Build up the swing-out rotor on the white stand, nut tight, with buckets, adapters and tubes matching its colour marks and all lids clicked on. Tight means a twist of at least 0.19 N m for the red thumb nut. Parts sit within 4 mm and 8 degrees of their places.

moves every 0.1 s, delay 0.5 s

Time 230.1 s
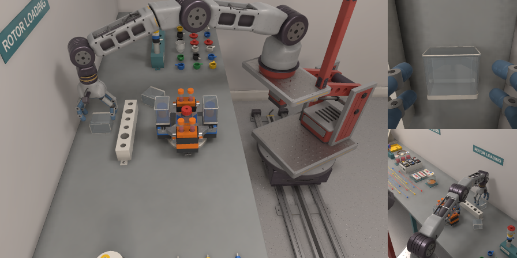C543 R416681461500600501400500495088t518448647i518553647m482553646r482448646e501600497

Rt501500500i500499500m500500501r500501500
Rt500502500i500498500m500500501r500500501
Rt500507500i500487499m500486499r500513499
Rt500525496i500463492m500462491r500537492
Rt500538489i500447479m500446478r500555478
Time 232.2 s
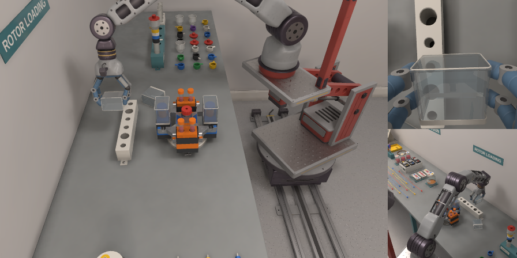C543 R434664463501594467400499496067t518458646i518541646m482541646r482458646e513568509

R553482508468500498500
R551485508469499499500
R550487508470499499500
R547492507472499498500
R542497506475500498500
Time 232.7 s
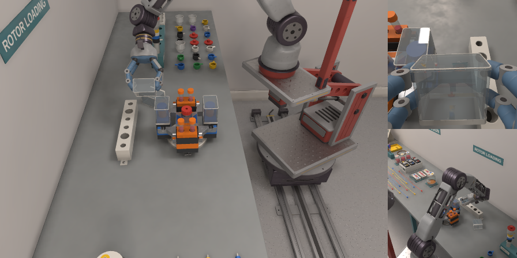C543 R463652467504561421400501496067t518458646i518541646m482541646r482458646e528548526

R528506504483500499500
R514513502491499500500
R505511500496499500500
hold
hold
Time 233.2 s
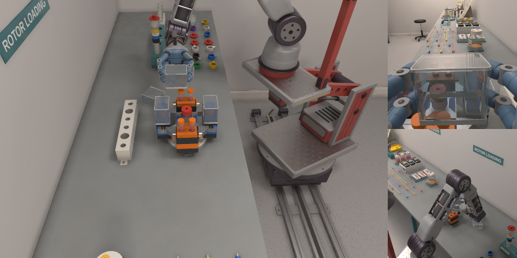C543 R490644470505512401400500495067t518458646i518541646m482541646r482458646e527548534

hold
R500507500499499499500
R500514500
R499520500
R500523500
R499526500
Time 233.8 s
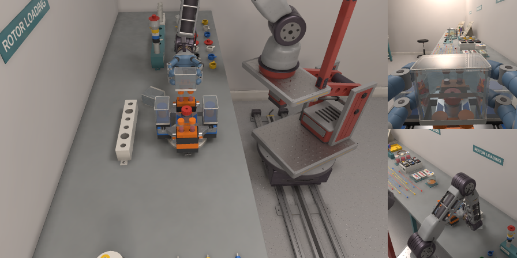C543 R496647471505500400400500495067t518458646i518541646m482541646r482458646e519556535

R500525500
R500520500
R500515500
R500510500
R500508500
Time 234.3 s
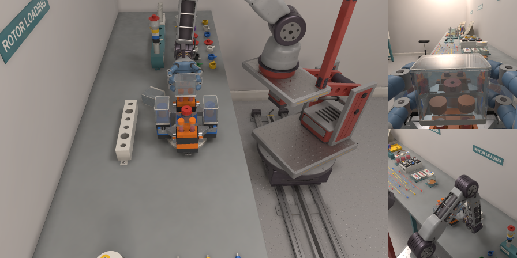C543 R496655471505499400400501495067t518458646i518541646m482541646r482458646e512563534

R500507500
R500508500
R500508500
hold
hold
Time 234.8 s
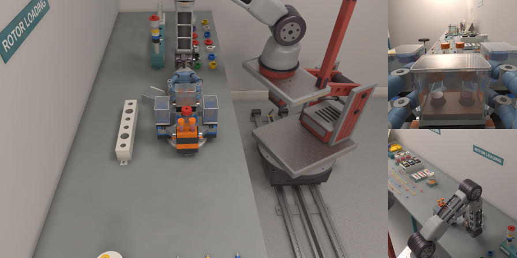C543 R496665471506499400400501494067t518458646i518541646m482541646r482458646e506572534

R500504499
R500501499
R500499500
R500497500
hold
hold
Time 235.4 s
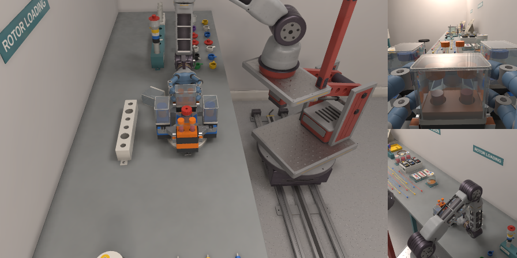C543 R496666471506498400400501494067t519458646i518541646m482541646r482458646e505573534

hold
R500500500
R500501500t500531493i500455485m500455485r500546485
Rt500511499i500483498m500483498r500517498
Rt500499500i500500501m500500501r500500501
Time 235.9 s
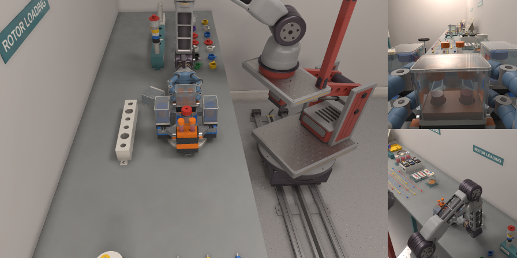C543 R496665471505499400400501494067t518458646i518541646m482541646r482458646e506571534

Ri500501500
Rm500500499r500499500
Rt500500499m500500499
Rt500498500i500502500m500502500r500498500
Rt500494500i500506500m500506500r500495500
Ri500507500m500506500r500495500
Rt500498501i500504500m500503500r500497500
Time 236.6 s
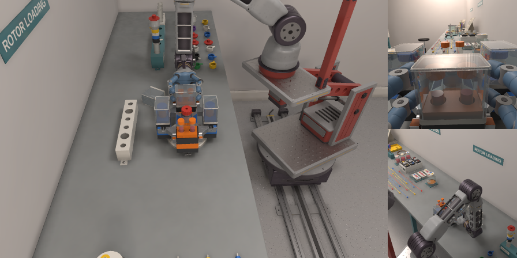C543 R496665471505499400400501495072t518455646i518543647m482543647r482456647e506572534

R500499500m500501500
R500489500t500497500i500503500m500504500r500497500
R500476500i500504500r500496500
R500464500i500503500
R498457501502499503500
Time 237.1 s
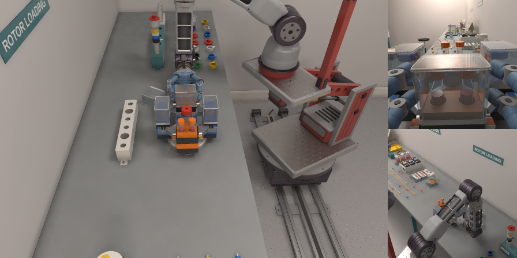C543 R496665471505499400400501495083t518450646i518549647m482549647r482451647e506572534

R493455503510498512500
R488458506517496521500
R484468507522492527500
R481479507524488529500
R481487507525484529500
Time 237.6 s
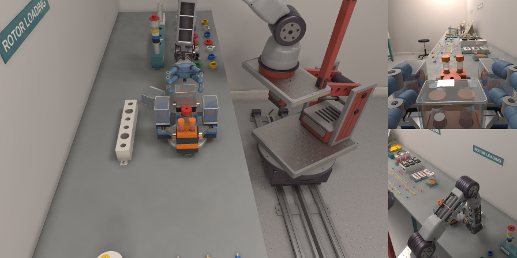C543 R496654471506499400400501494089t518447646i518553647m482553647r482447647e512563534

R481491508525482528500
R480494507524478526500
R480496507523475524500
R480499506522473521500
R481498506522471518500
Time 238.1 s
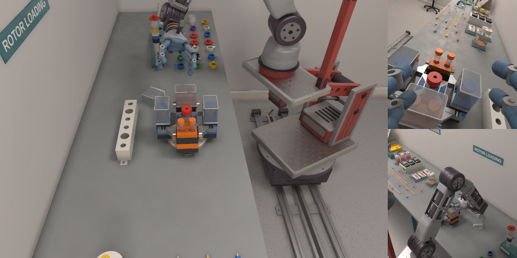C543 R488637475512538408411463473089t518447646i518553647m482553647r482447647e538540535

R481499506522468515500
R481499506522466512500
R480500506521465508500
R481500506520464504500
R481502506520464500500
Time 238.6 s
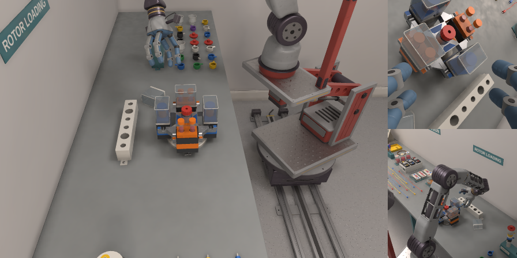C543 R478636480520579442456454423089t518447646i518553647m482553647r482447647e545535530

R481504506519464497500
R481508506519463493500
R481511507518464490500
R482519507517467486500
R484525507516471485500
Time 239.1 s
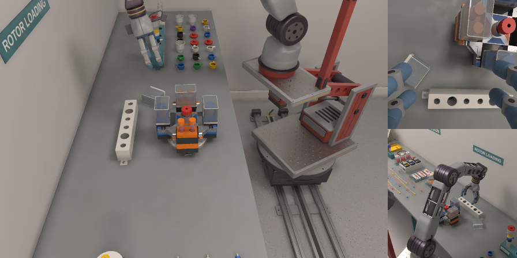C543 R467636484527596492522486403089t518447646i518553647m482553647r482447647e537542519

R488533505513478488500
R494535504508487492500
R497536502504494496500
R500534502
R501533502500500500500
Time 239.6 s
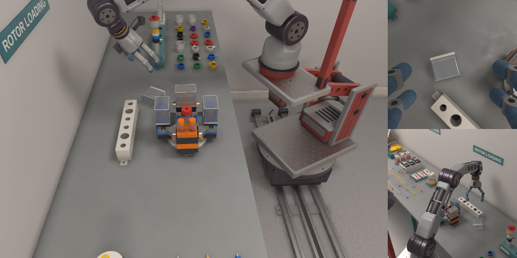C543 R457642489532585542576503435089t518447646i518553647m482553647r482447647e521560503

R501533501
R501534501
R501532501
R500529501
R500523501
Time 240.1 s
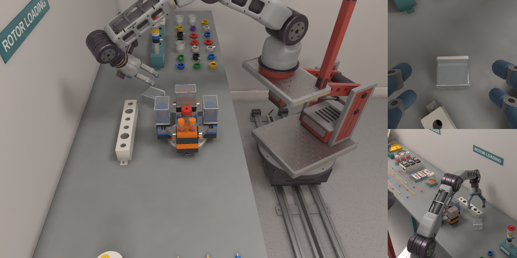C543 R455660491532576557587501450089t518447646i518553647m482553647r482447647e514575496

R501513501
hold
hold
hold
R501504503
